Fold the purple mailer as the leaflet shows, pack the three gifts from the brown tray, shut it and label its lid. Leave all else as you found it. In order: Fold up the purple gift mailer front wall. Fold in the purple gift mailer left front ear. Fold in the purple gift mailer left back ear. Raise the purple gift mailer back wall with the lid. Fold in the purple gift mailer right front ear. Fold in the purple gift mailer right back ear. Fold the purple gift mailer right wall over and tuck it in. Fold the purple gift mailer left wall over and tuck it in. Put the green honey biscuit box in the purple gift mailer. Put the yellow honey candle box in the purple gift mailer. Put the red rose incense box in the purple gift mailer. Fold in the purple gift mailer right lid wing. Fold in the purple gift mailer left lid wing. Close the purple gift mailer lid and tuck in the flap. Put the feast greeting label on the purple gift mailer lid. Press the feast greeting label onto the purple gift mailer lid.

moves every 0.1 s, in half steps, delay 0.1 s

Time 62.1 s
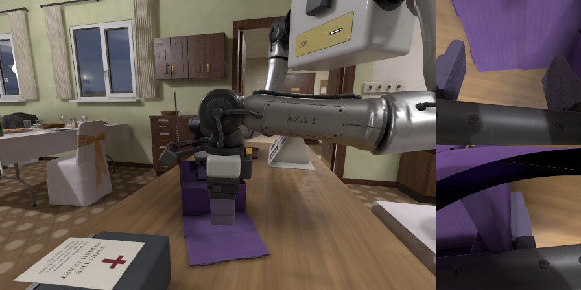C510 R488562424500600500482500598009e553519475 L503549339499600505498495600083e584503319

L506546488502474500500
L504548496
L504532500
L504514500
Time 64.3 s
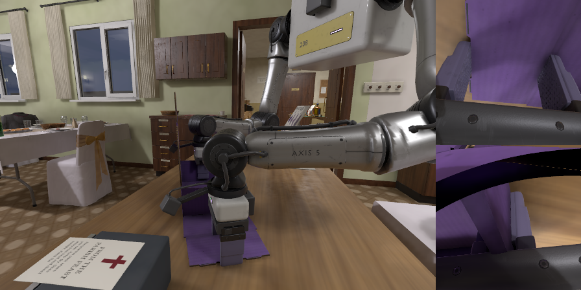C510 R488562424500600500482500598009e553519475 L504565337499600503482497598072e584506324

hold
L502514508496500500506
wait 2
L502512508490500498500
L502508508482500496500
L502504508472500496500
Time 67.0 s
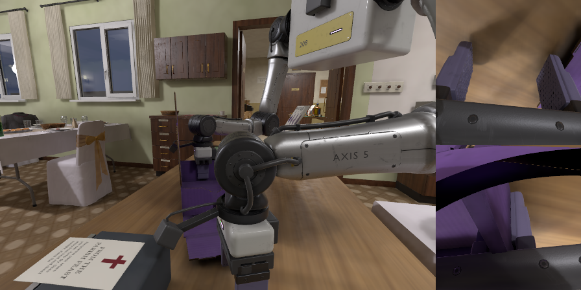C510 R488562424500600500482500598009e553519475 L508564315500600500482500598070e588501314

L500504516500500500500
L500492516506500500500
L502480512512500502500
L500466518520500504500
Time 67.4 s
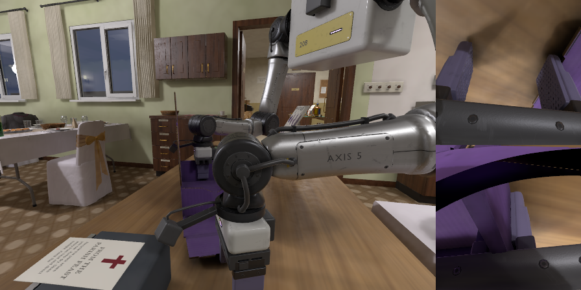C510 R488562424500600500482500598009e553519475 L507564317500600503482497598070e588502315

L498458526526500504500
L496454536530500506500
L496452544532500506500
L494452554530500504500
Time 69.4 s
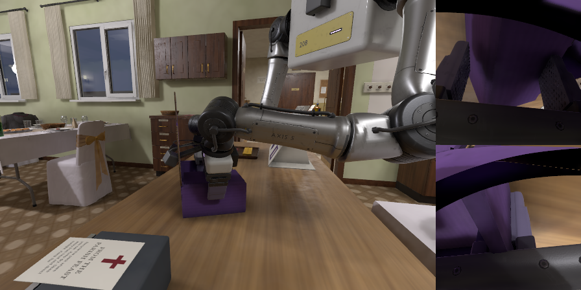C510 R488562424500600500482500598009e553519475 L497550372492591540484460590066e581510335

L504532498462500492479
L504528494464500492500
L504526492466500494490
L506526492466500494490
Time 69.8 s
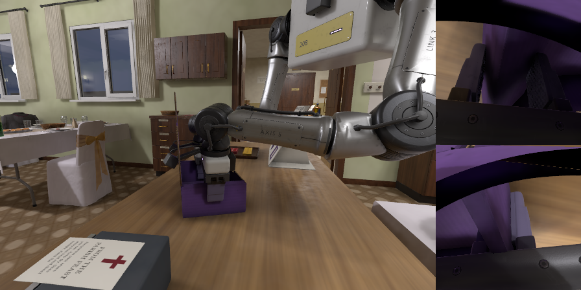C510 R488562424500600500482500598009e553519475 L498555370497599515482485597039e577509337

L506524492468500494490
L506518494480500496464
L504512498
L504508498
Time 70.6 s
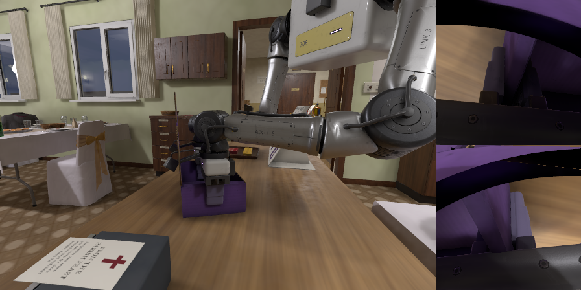C510 R488562424499600500482500598009e553519475 L498557367500600500482500598011e575509337

L504502498
hold
hold
hold
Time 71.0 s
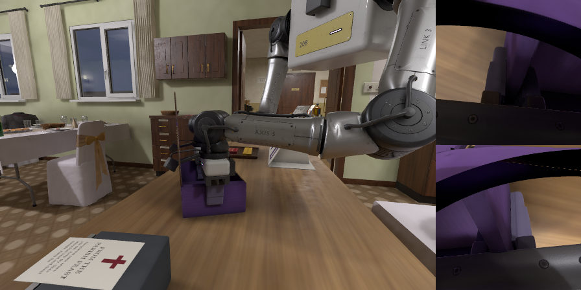C510 R488562424500600500482500598009e553519475 L498558367500600500482500598009e575509337

hold
L504510500500500500507
L504520500
L504530502
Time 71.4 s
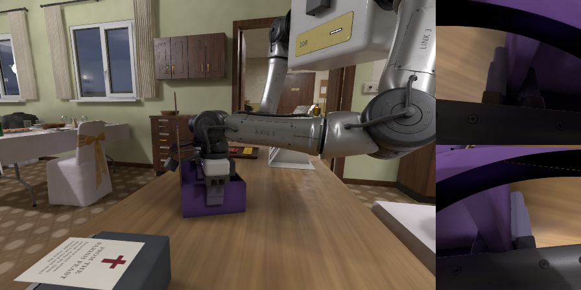C510 R488562424500600500482500598009e553519475 L498558367500600500482500598009e575508337

L506538500500500500507
L506540502
L508540502
L508536502
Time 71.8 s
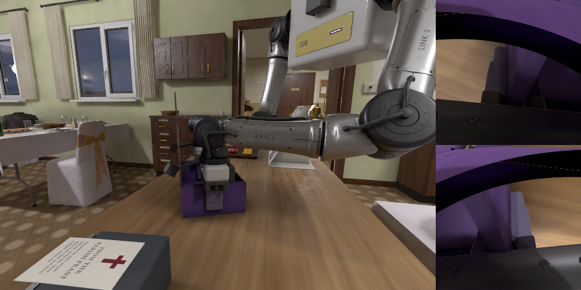C510 R488562424499600500482500598009e553519475 L498561367499600500482500598009e575509338

L508536502
L508534502
hold
hold
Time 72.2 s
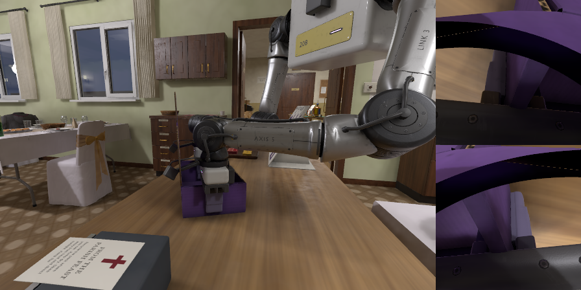C510 R488562424499600500482500598009e553519475 L498562367500600500482500598009e575509338

R508514504500500498521 L508514502500500500521
R508500502 L508500502
R508496502 L508496502
R506490502 L506490502
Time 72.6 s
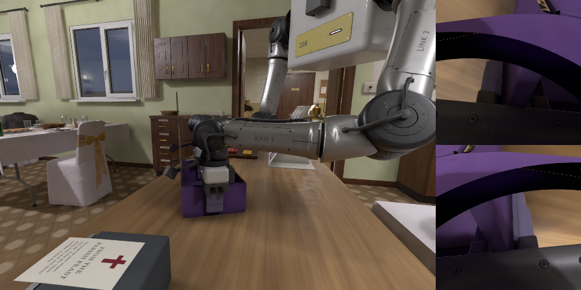C510 R488562425500600500482500598021e553519475 L498562367500600500482500598024e575509338

R502468500 L502466500
R498440500500500502540 L498436498
R496412508500498502540 L502410486
R500404524500494500540 L514400470
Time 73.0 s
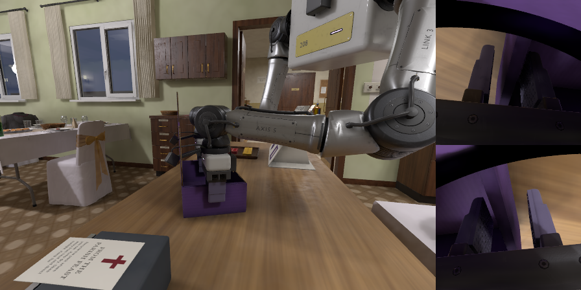C510 R489550425499600500482500598048e552519475 L499550366500600500482500598030e575508335

R502422552500474498536 L530414438
R501450578500454498500 L543440410500500500505
R505476600500446500500 L545458398502504500500e549476418
R509492612500450500500 L537462404502512500500
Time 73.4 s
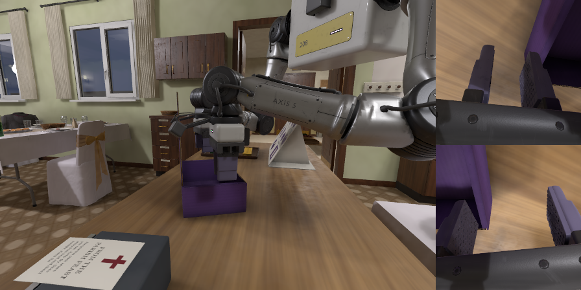C510 R489538439500600500457500590084e549517489 L506535350499600500483500599032e582504322

R513504620502458500500 L514466432504532504500
R513510624502466500500 L496472464506550510500
R517512626500470500500 L482474486508558512500
R517514626500470498500 L478474492508560512500
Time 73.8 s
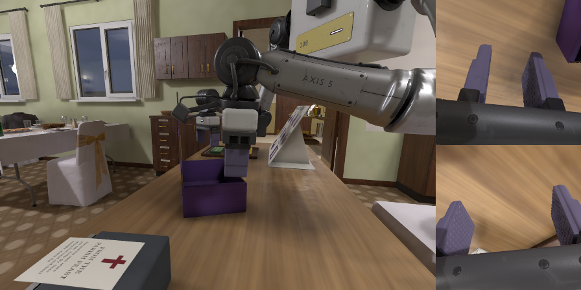C510 R492539464500600500434500576084e555511514 L507529340494600505513496599035e585498311

R517514624500470500500 L474472494510560512500
R517514624500470500500 L472472494510560512500
R519514624500470500500e547438592 L474472496508560512500
R517514624502470500500 L476472496508562512500
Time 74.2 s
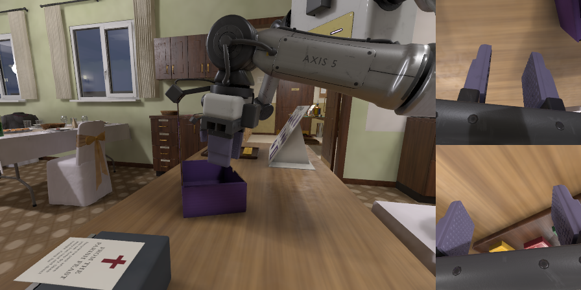C510 R495542487500600499421500562084e561503531 L502523339490599514549493587035e583494307

R517514624502472500500 L476472494508560512500
R517514622500472500500 L474472494510560512500
R517514624500470500500e540430560 L474470496510560512500
R517514622500470500500e538436548 L476472496508560514500
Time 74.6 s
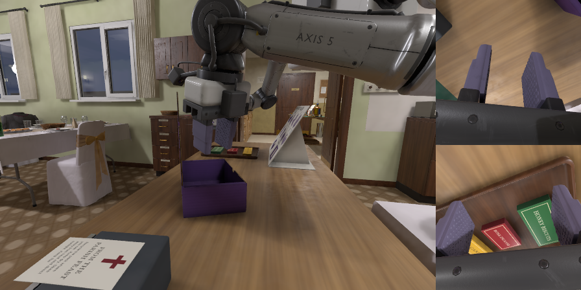C510 R499544512500600499410500544084e570488548 L497517338490596524582494557035e579489303

R517514616502472500500e532444538 L476470494508560514500
R517512606502474500500 L478474494508556512500
R511508586502480500500 L486482496506534506500
R508506564500486500500 L494494500502514502500
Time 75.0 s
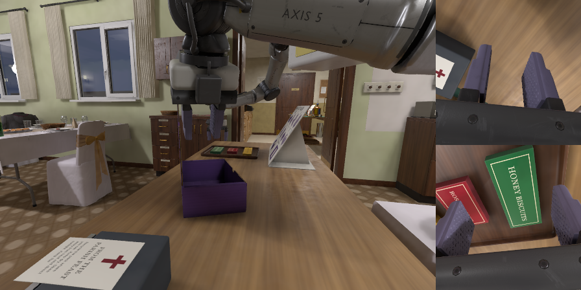C510 R503547537500600500403500524084e577474558 L492511337494594534598500519035e573483301

R506504534500492500500
hold
hold
hold
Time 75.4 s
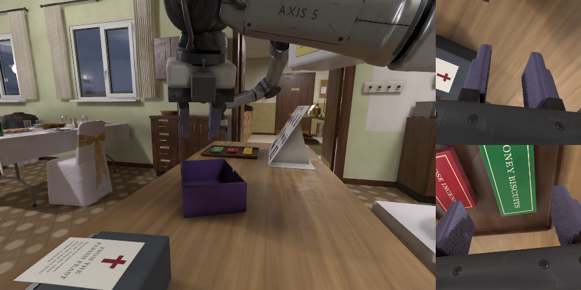C510 R503547542500600500402500521084e578473558 L492511337494594534598500517035e572483301

hold
hold
hold
R498502498
hold
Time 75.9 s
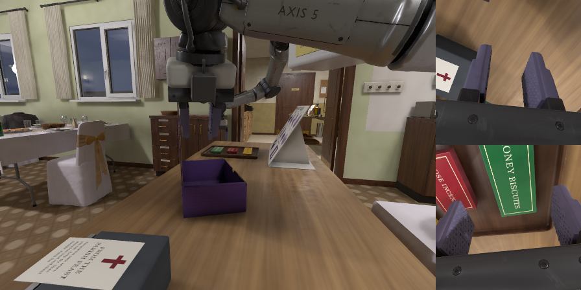C510 R503547541500600500402500521084e578473558 L492511337494594534598500518035e572483301

hold
hold
R500520500
R498542502
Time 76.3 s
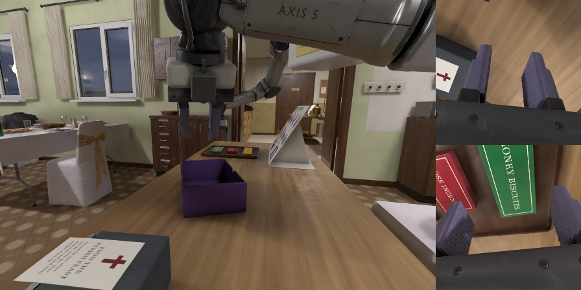C510 R503549541500600500402500521084e577473558 L492511338494594534598500518035e573483301

R498560502
R498564502500500500460
R500556500500500500460
R500542500500500502460
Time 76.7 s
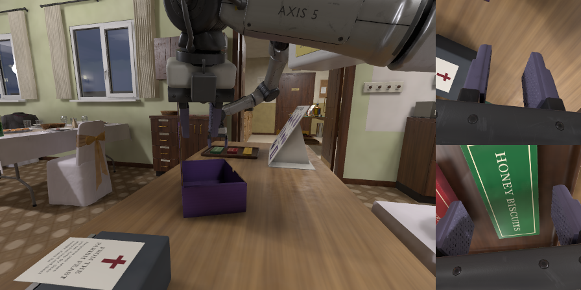C510 R503561542500600500402500521083e575479555 L492511337494594534598500518035e572483301

R500522500
R500508500500500500460
R500500502502500500460 L500500500
R500500502502500500460
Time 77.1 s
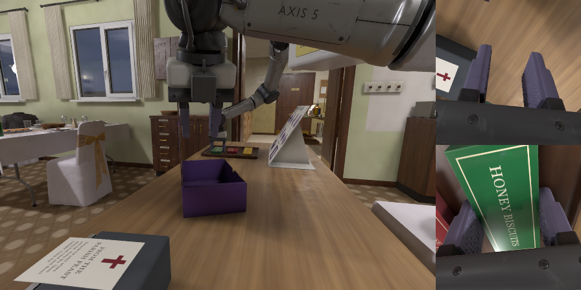C510 R503564542500600500402500521057e575481554 L492511337494594534598500518035e573483301

R500500500500500500490
R500502500500500500490
R500500500500500500490
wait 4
R500470500
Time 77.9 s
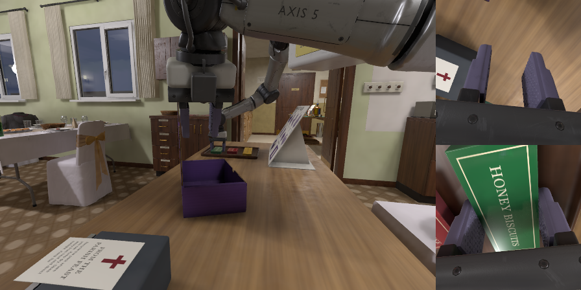C510 R503564542500600500402500521056e575481554 L492511337494594534598500518035e573483301

R500438498e512472518
R496410482500498500500
R494406458500496500500
R489430420500492500500
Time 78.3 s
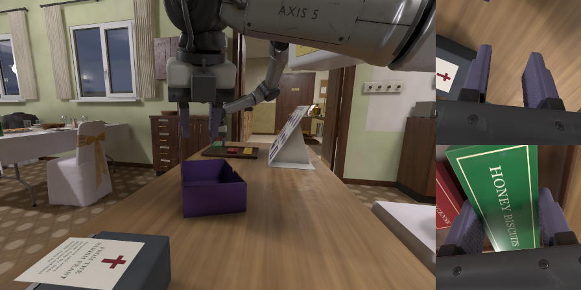C510 R503553541500600500402500520056e577476557 L492511338494594534598500518035e573483301

R485464388500488498500
R481484370498486498500e448536480
R481488368498486500500e446546470
R483490370498488500500e444554460
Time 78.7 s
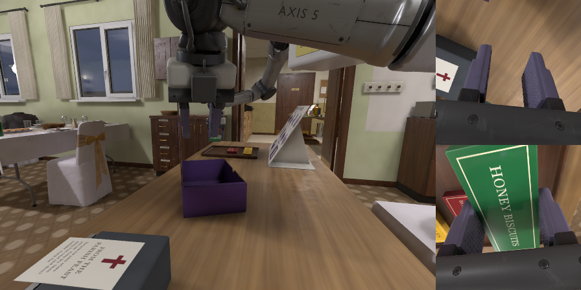C510 R499543517500600500401500512056e567479555 L492511337494594534598500518035e573483301

R483490370500488500500e440558450
R481490370500486500500e438564440
R481490370498486500500e440564430
R483490370498486500500e441564420
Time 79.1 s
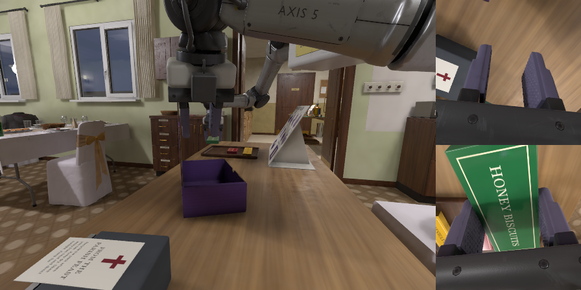C510 R496541490500600501400500502056e555492543 L492511337494594534598500518035e573483301

R483490370498488500500e441560412
R483490370500488500500e441556404
R483490370500486500500e441548400
R485490372500486500500e445542396
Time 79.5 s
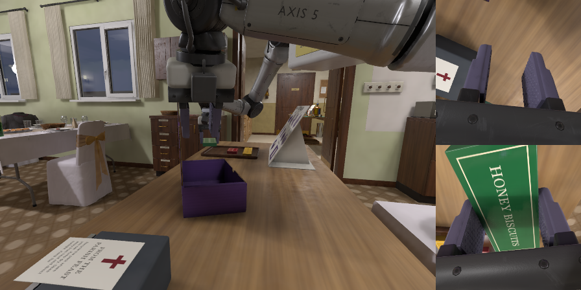C510 R492539467500600500400500494056e545501528 L492511337494594534598500518035e573483301

R489492372498488500500
R497494370498492500500
R505496368500494500500
R509498370
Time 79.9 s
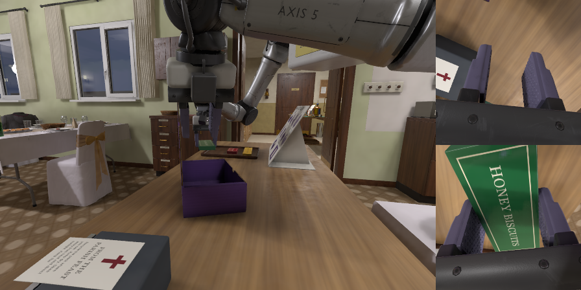C510 R490538437500600500401500486056e533510501 L492511337494594534598500518035e572483301

R511500370500498500500
R513502370498498500500
R513510374498496500500e493502390
R511542396
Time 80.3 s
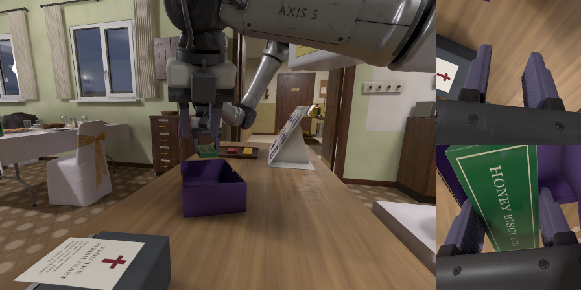C510 R492538413500600500401500484056e529511483 L492511337494594534598500518035e572483301

R509578424
R506602462
R502604490
R500586504
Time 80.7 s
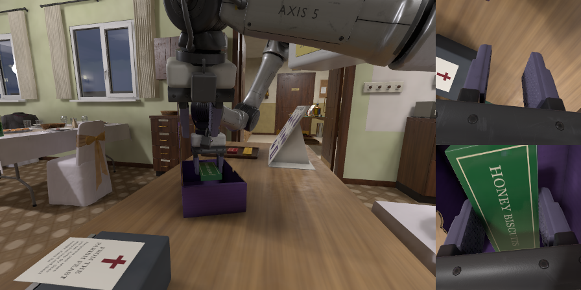C510 R494554396500600500402500483056e532512468 L492511337494594534598500518035e573483301

R500562504 L500500500
R500532502
hold
hold
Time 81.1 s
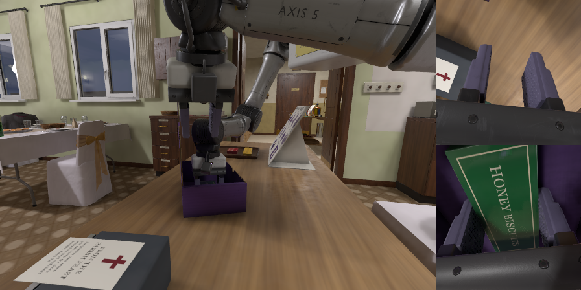C510 R494564396500600500402500483056e533512468 L492511337494594534598500518035e573483301

hold
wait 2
R500502502500498500518
hold
hold
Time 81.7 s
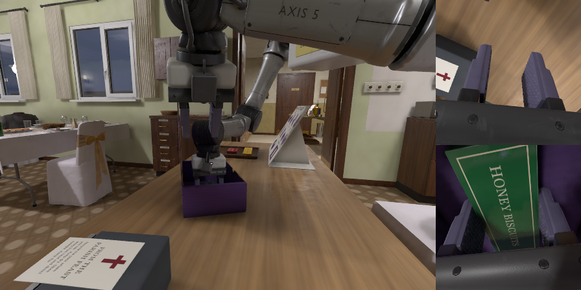C510 R494565396500600500402500482056e533512468 L492511337494594534598500518035e573483301

hold
R500500500
hold
R500496500
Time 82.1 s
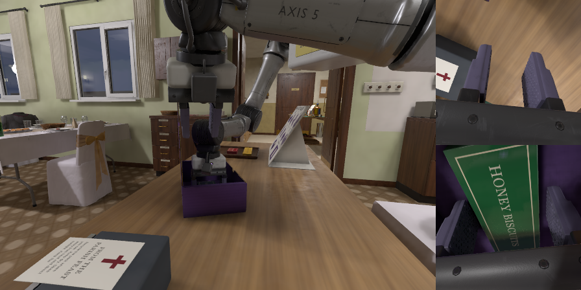C510 R494565397500600500402500482074e533512468 L492511337494594534598500518035e573483301

R500494500
R500478500
R500450500
R498420502
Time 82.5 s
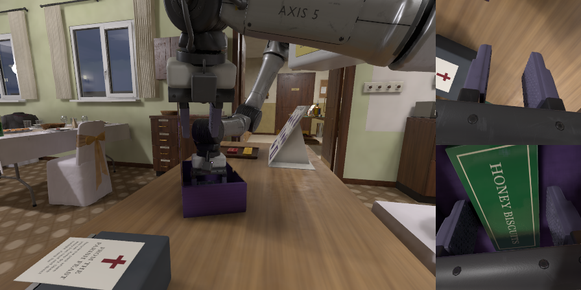C510 R494563397500600500402500482074e533512469 L492511337494594534598500518035e573483301

R498396506
R496396530500502500497
R494418568502506500500
R491452606502508500500
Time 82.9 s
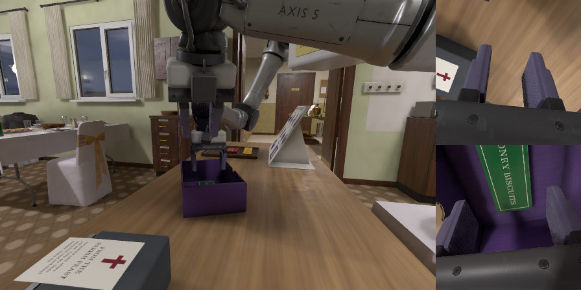C510 R493542400499600499401499483074e529511475 L492511337494594534598500518035e573483301

R489480624502508498500e515504598
R487496630500508498500e523500606
R487502630500510500500e527494608
R495502630500510500500
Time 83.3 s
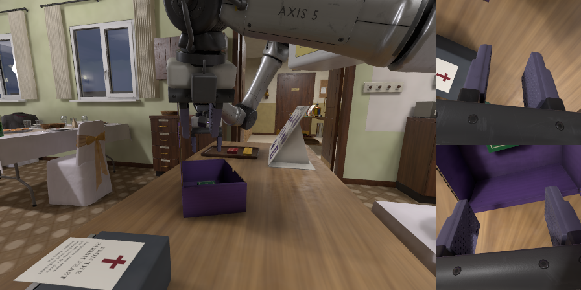C510 R491537425500600499401500489071e533511496 L492511337494594534598500518035e573483301

R511506628502510500500
R531508624502510500500
R549512618500510500500
R561512612500508498500
